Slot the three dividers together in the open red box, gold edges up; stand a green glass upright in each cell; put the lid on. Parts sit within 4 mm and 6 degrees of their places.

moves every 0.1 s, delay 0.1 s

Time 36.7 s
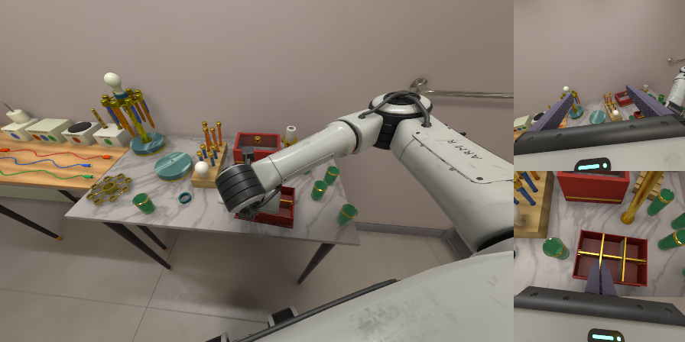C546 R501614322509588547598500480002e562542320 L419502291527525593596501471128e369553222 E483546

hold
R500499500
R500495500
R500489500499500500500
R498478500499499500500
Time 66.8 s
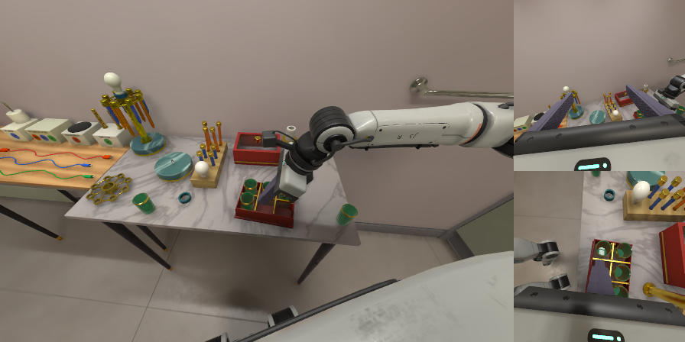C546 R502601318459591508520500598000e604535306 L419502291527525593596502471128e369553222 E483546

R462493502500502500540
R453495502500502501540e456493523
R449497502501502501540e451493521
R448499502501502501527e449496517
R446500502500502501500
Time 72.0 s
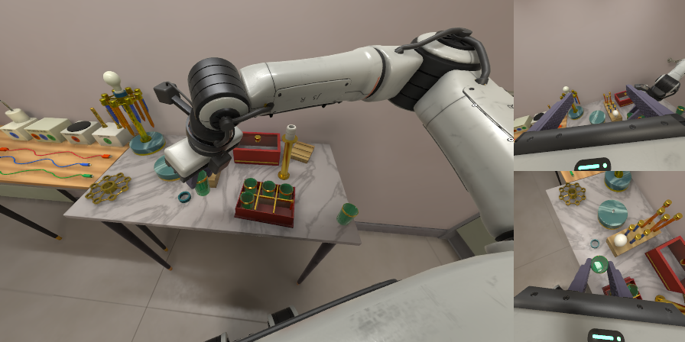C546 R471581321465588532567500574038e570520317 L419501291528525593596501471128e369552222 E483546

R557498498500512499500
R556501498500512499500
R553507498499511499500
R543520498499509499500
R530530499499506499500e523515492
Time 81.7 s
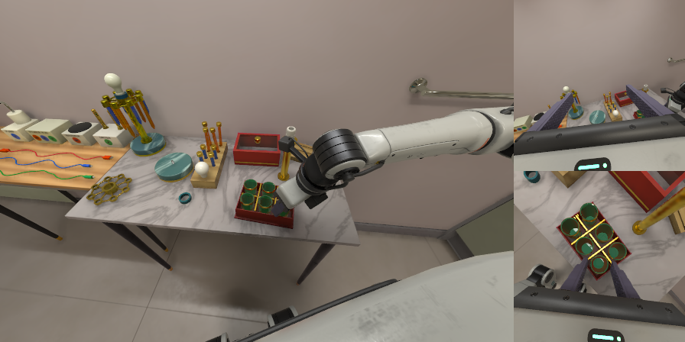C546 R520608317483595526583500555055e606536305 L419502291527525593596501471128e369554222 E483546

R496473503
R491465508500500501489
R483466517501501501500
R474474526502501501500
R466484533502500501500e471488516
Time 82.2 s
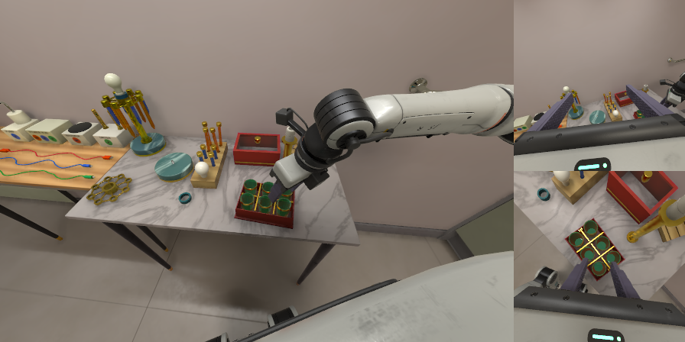C546 R514593322483595527584500555055e600529308 L419502291527525593596501471128e369553222 E483546

R464492537503500502500
R465497541503501502500
R469499544503501502500
R476500549504500503500
R484500552504500503500
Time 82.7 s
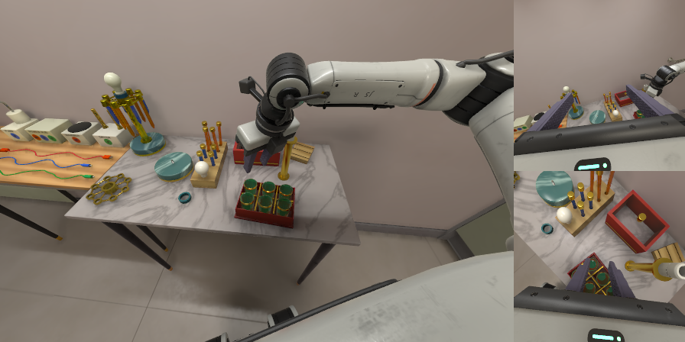C546 R497589344481593531584500554044e584528316 L419502291527525593596501471128e369553222 E483546

R495500554504501503500
R503500555504501502500
R510501555504501502500e498503501
R514502553504500502500
R515506549504500502500
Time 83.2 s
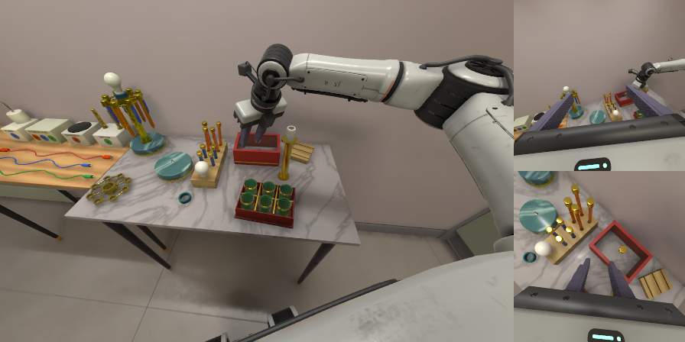C546 R495589370478591535585500553044e580530317 L419502291527525593596501471128e369553222 E483546

R514510543504501502500
R510512529
R506512515
R503508506
hold
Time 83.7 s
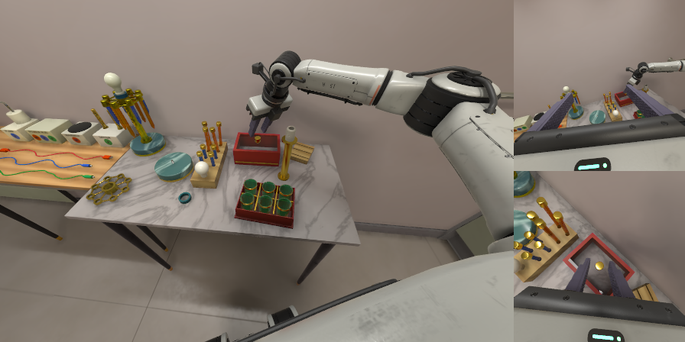C546 R501593389476589539585500552044e578534318 L419502291527525593596501471128e369553222 E483546

hold
hold
R500504500
R500508500
R500512500
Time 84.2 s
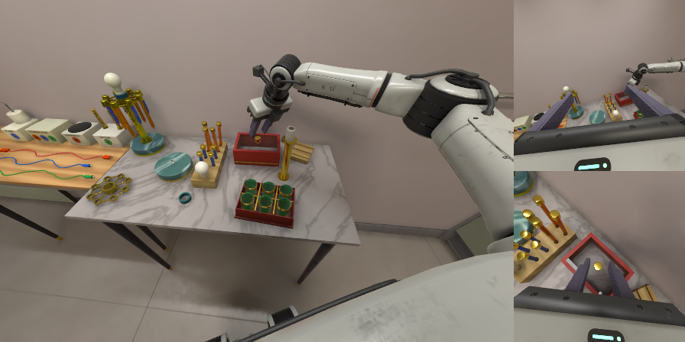C546 R501595389476588540585500552044e578536318 L419502291527525593596501471128e369553222 E483546

R500514500
R499513499
R499510499
hold
hold
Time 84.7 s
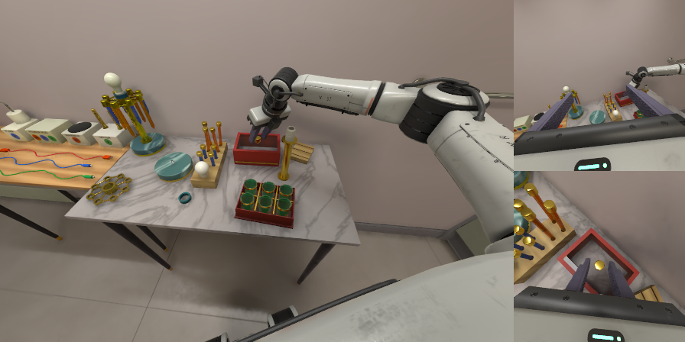C546 R501601389476588540585500552044e578538318 L419502291527525593596501471128e369553222 E483546

R500500500501500501460
R500500500501500501460
R501500500500500500460
R500500500
R500500500500500500464
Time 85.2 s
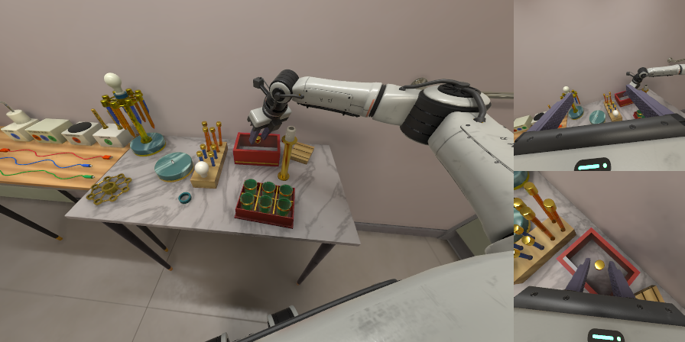C546 R501602389475588541585500552036e579538318 L419502291527525593596501471128e369553222 E483546

R500500500
R500499500
R500493500
R499484500
R497471498
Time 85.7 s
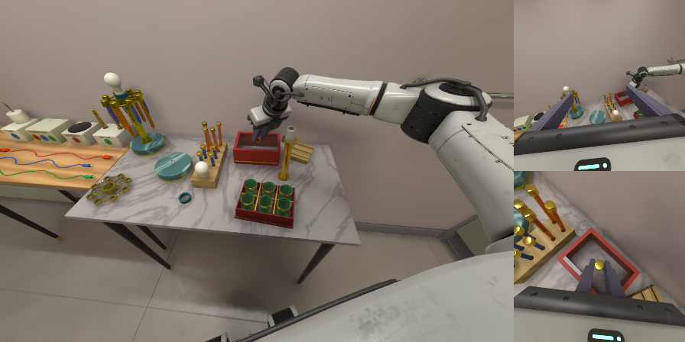C546 R501598389475588541585500552022e579537318 L419502291527525593596501471128e369553222 E483546

R494460496500501500500
R491453493
R488452488499502500500
R485459477500503500500
R484470465500503500500e498479497
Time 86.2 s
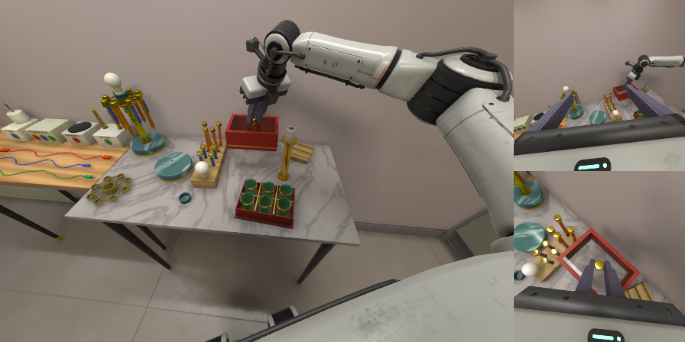C546 R497577385476588541587500550022e576528318 L419502291527525593596501471128e369553222 E483546

R484482457500502500500
R484493452499502500500
R484499450499502500500
R484500449499502500500
R485501449499502500500
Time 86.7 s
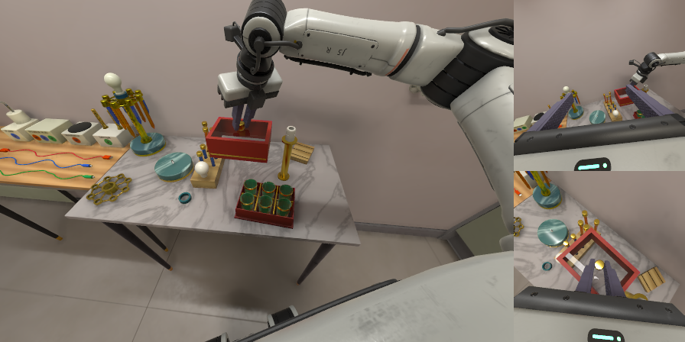C546 R487570357478588542589500545022e575520316 L419502291527525593596501471128e369553222 E483546

R488502449500502500500
R499505451500502500500e497492498
R512508455499502500500e507495497
R529511465e523499494
R541513475e537506491
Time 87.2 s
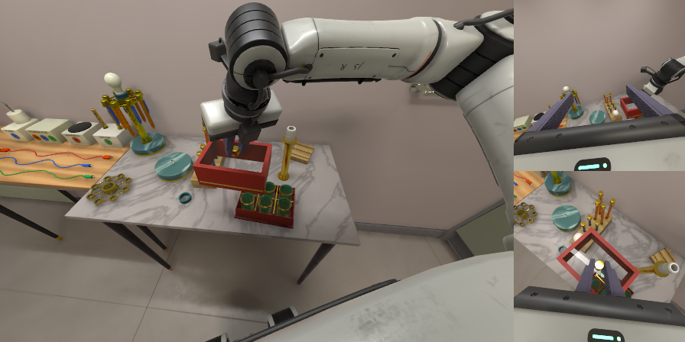C546 R488573334480588544591500542022e575517316 L419502291527525593596501471128e369553222 E483546

R545516483e542510488
R541517489e539513487
R528516494499501499500
R514514497
R505508500
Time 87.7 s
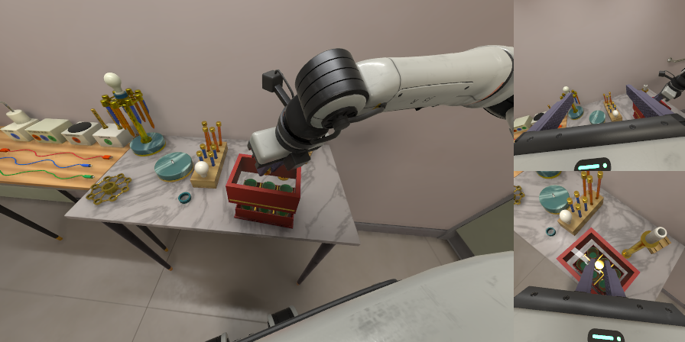C546 R507581326480588543591500542022e594522310 L419502291527525593596501471128e369553222 E483546

hold
hold
hold
R500501500
R500503500
R500505500
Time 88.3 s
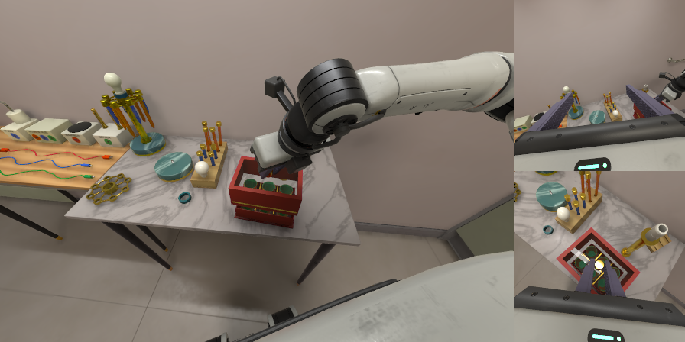C546 R508583326480588543591500542022e595523310 L419502291527525593596501471128e369553222 E483546

R501506500
R501505500
R500505500
R500506500
R500506500500499500500
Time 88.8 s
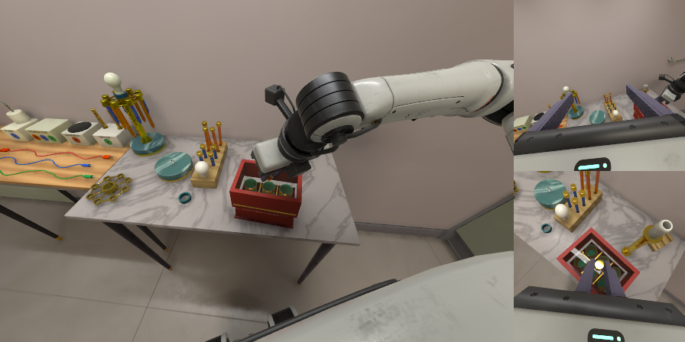C546 R508586326480588543591500542022e595525310 L419502291527525593596501471128e369553222 E483546

R500505500
R500505500
R500505500
R500506500
R500506500
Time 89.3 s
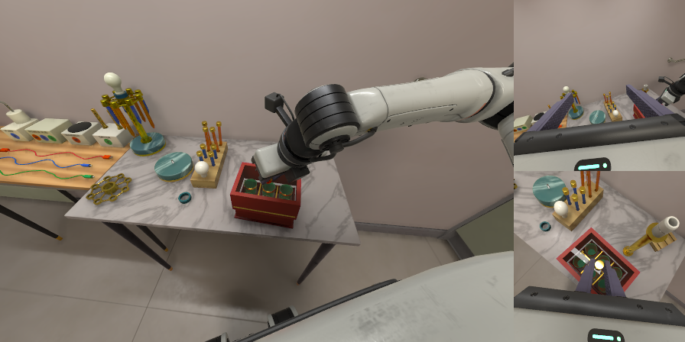C546 R508589326480588543591500542022e596526310 L419502291527525593596501471128e369553222 E483546

R500505500
R500505500
R500505500
R500506500
R500506500
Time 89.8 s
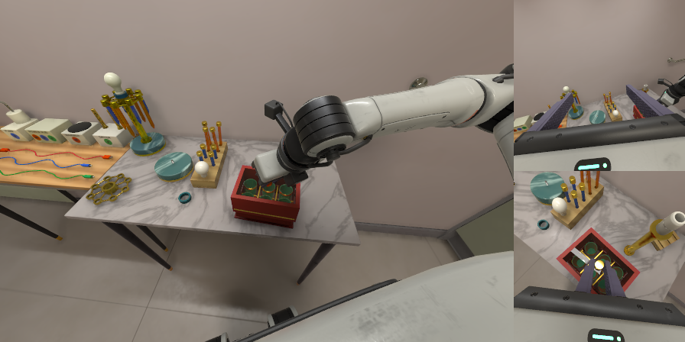C546 R508592326480588543591500542022e595529311 L419502291527525593596501471128e369553222 E483546

R500505500
R500505500
R500506500
R500506500
R500505500
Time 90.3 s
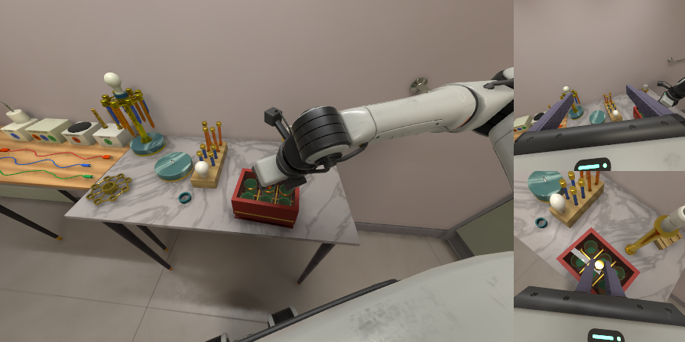C546 R508595326480588543591500542022e595530311 L419502291527525593596501471128e369553222 E483546

R500505499
R500505500
R500506500
R500506500
R500505500e499498500
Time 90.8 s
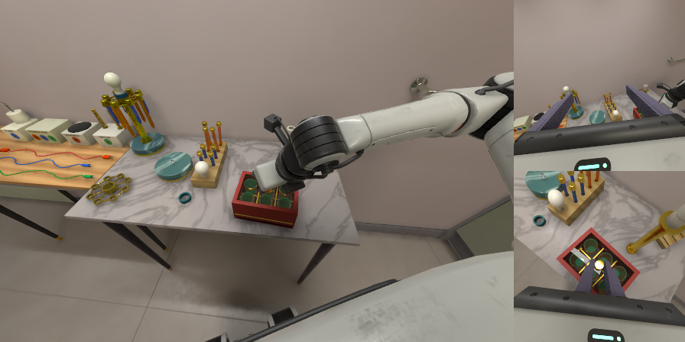C546 R508598326480588543591500542022e595532311 L419502291527525593596501471128e369553222 E483546

R500505500e499498500
R500505500
R500504500
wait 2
R500500500500500500500
hold
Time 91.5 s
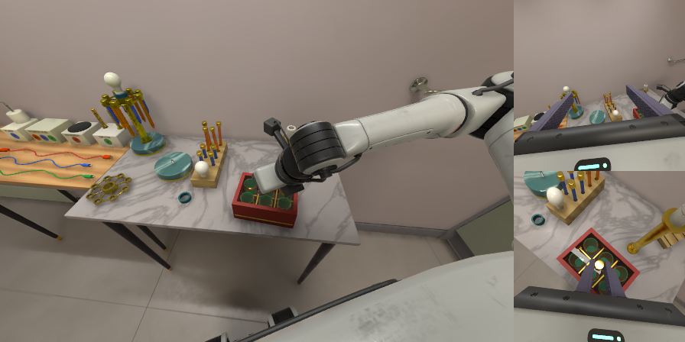C546 R508599326480588543591500542022e595531311 L419502291527525593596501471128e369553222 E483546

hold
hold
R500500500500500500522
hold
hold
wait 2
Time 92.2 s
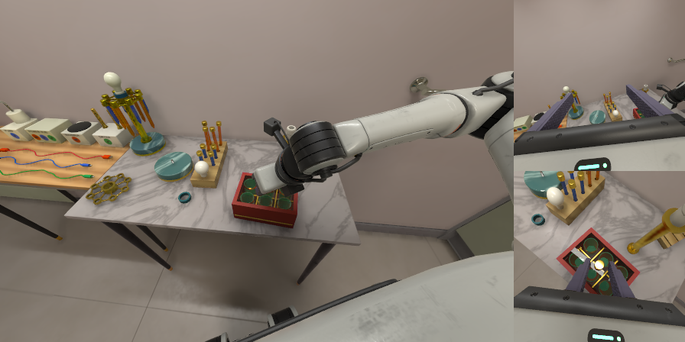C546 R508599326480588543591500543044e595531311 L419502291527525593596501471128e369553222 E483546

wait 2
R500497500
R501492500
R501481499
R501470497499500500536
R504462492
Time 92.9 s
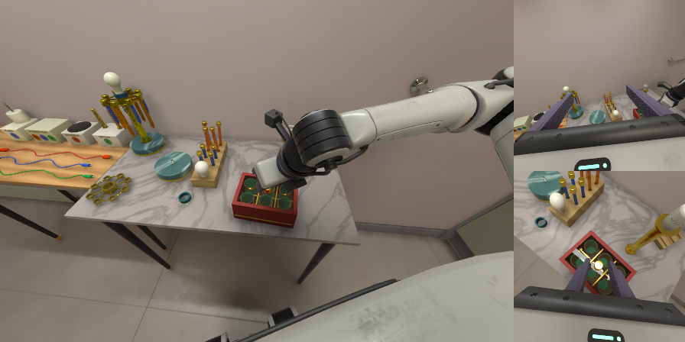C546 R508593326480588543590500543044e595530311 L419502291527525593596501471128e369553222 E483546

R509460487
R512465482e509480490
R513472480e509481489
R510481484e506488492
R506489490
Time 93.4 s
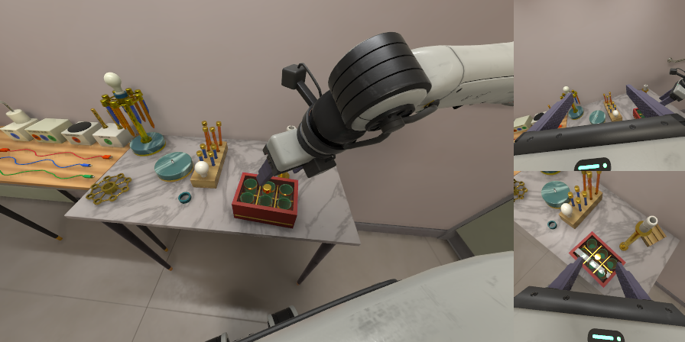C546 R513575318480588543591500543080e600520306 L419502291527525593596501471128e369553222 E483546

R503495495
hold
hold
hold
hold
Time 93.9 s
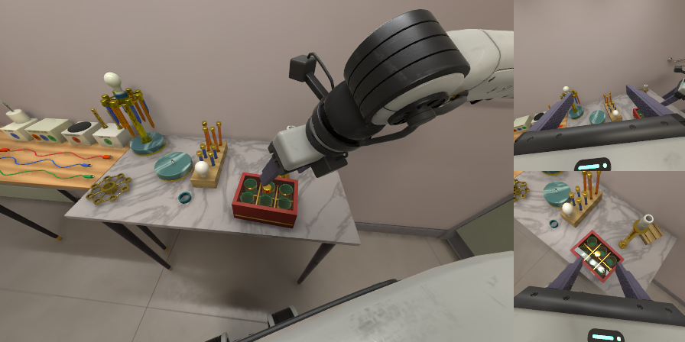C546 R515573316480588542591500542080e601518305 L419502291527525593596501471128e369553222 E483546

hold
hold
hold
hold
hold
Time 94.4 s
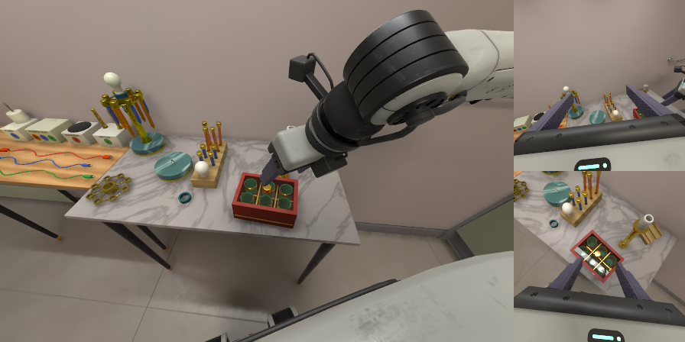C546 R515573316480588542591500542080e601518305 L419502291527525593596501471128e369553222 E483546

done
